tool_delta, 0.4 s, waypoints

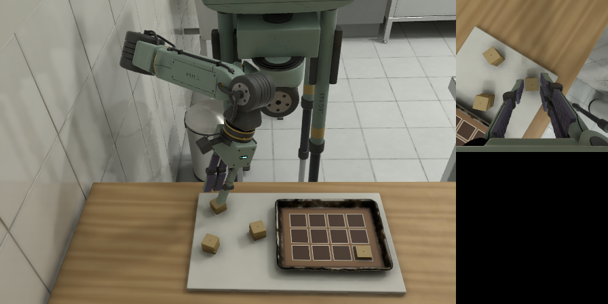R -61 701 631, -33 93 -17, -47 0 88, 31. Camera 772, -4 68 73, 100 6 0

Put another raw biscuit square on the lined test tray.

R491500520504500491507
